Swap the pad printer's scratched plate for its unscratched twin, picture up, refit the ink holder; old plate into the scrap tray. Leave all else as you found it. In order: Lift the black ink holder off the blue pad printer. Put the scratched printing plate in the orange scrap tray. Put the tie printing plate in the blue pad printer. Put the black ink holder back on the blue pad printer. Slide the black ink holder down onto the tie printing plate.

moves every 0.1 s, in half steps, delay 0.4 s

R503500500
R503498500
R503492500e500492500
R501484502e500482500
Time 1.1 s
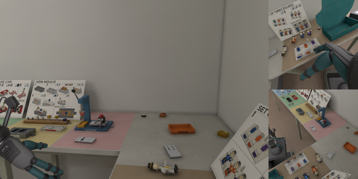C511 R445565355541557571562539432081t513490603i518589604m503590605e342571351

R501474502e500472500
R503466500e500464500
R503456500e500456500
R503448500e502450499
R501440502e504446499
R503444500e504448499
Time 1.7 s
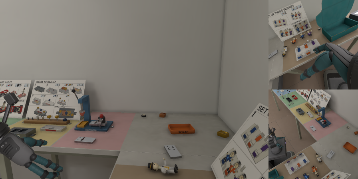C511 R445562355541557571562539432081t513490603i518589604m503590605e342568351

R503450500e503452500
R503454500e500454500
R501452502e500454500
R501452502e500452500
R503450500e500452500
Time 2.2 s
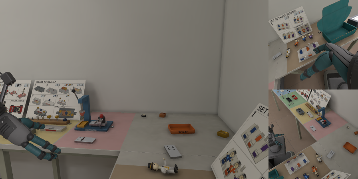C511 R445549355541557571562539432081t513490603i518589604m503590605e343557350

R503454500e500452500
R503452500e500452500
R503454500e500452500
R503454500e500452500
R503452500e500452500
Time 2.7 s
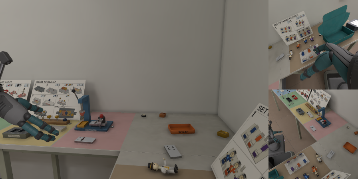C511 R445538355541557571562539432081t513490603i518589604m503590605e343545351

R501452502e500452500
R501450502e500452500
R504454502e500452500
R504452502e500452500
R503454500e500452500
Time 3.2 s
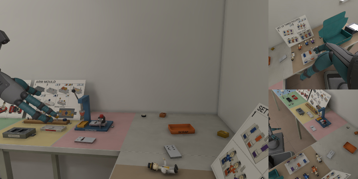C511 R445527355541557571562539432081t513490603i518589604m503590605e343534351

R503452500e500452500
R503452500e500452500
R503452500e500452500
R501452502e500452500
R501450502e500452500
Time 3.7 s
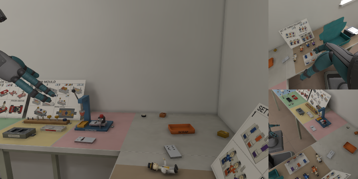C511 R445515355541557571562539432081t513490603i518589604m503590605e343523351

R504452502e500452500
R504454502e500452500
R503454500e500452500
R503452500e500452500
R503454500e500454500
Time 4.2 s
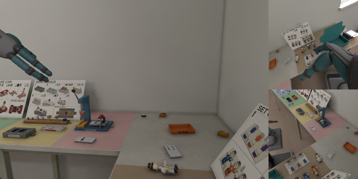C511 R445504355541557571562539432081t513490603i518589604m503590605e343511351

R503462500e497458500
R503470500e496464501
R503480500e497474500
R504490502
hold
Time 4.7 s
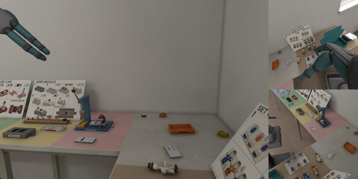C511 R445493355541557571562539432081t513490603i518589604m503590605e343500351

hold
hold
hold
Re504500512
Re505500524
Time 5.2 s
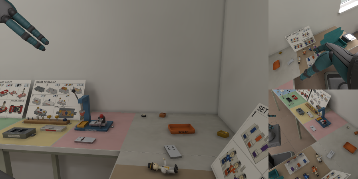C511 R445489355541557571562539432081t513490603i518589604m503590605e342495351

hold
hold
hold
hold
B504499500
B513496500
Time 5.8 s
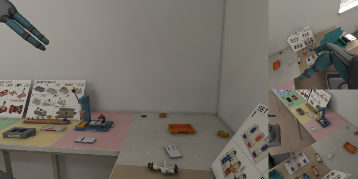C511 R445488355541557571562539432081t513490603i518589604m503590605e343495353

R505500504 B525492500
B536488500
B545486500
B553484499
B558482499
B561481500
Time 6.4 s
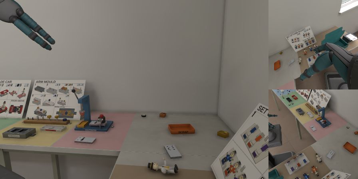C511 R449488359541557571563539433081t513490603i518589604m503590605e347495357

B561481500
B559481500
B554483499
B547485499
B538488500
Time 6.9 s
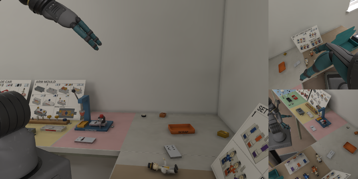C511 R471488379541557571562539432081t513490603i518589604m503590605e369495378

B528491500
B516495500
hold
hold
hold
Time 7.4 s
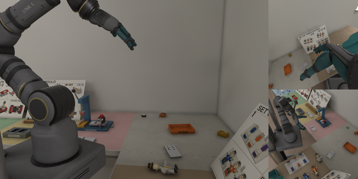C511 R493489399541557571562539432081t513490603i518589604m503590605e390495398

hold
hold
hold
R509508519498494501500t500501501i500499501m500498500
R517518537497486500500t500507501i500493501m500493500
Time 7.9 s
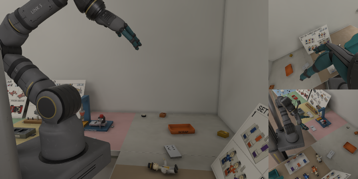C511 R495488401541557571562539432081t513490603i518589604m503590605e393495400

R528530566494476499500t500511501i500488501m500488500
R537538585493468500500t500508501i500491500e515480489
R540544599493464500500t500506500m500495500e523474498
R544548604492462499500m500498500e531470505
R542552605493462498500t500507500i500499500m500497500e535468507
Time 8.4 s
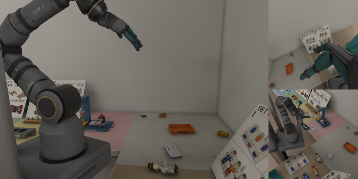C511 R496490405538558572565539434081t513492604i518586605m503587605e393494400

R539556605496462498500t500501500i500501500m500499500e540464501
R534560604499466498500t500499500
R529562605500470497500i500501500
R525566603502472496500
R521570601505476496500
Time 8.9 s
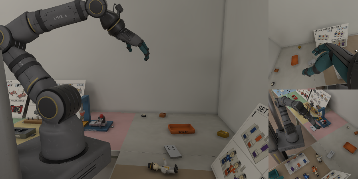C511 R504500427517563576581534453063t513502604i518577605m503578605e399488399

R517574599508478497500
R512576598509482496500
R508580596511486495500
R502582590512488496500
R493576579512490496500
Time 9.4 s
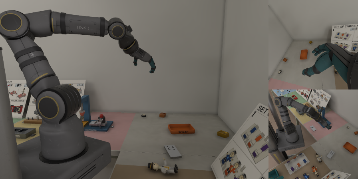C511 R510515451499563578591533474063t513501604i518578605m503577605e412479396

R486564569511492495500
R482558560508496494500
R478552548505498494500
R472546540504498495500
R470540537504498495500e542504514
